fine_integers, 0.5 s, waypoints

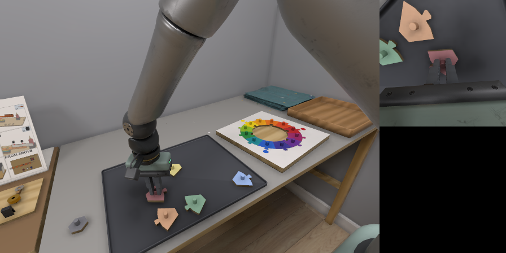R 486 260 34, 0 0 -100, 52 86 0, 11. Base. Camera 95 323 437, 79 -39 -47, -47 -88 -7
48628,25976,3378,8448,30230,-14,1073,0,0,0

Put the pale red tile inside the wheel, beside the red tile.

49095,18149,8063,9046,30124,-5,0,4,2,0
